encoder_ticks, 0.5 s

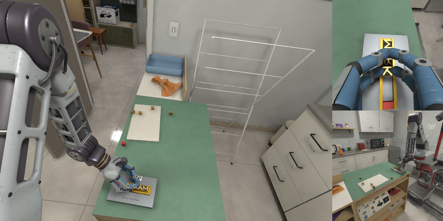R joints -10 45 135 -71 45 -99, 560 -111 63, -11 -70 -70, -99 4 12, 0, tips 18 -3 146, 18 7 146, -18 15 146, -18 -16 146. Torso joints 505. Base. Camera 298 -204 730, 74 0 -68, 9 -99 10
1931,2562,3588,1240,2563,919,0,18,-3,146,18,7,146,-18,15,146,-18,-16,146,505,0,0,2048

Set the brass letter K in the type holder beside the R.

1925,2567,3623,1139,2551,1071,0,18,9,139,18,-11,136,-18,-4,137,-18,3,138,505,0,0,2048
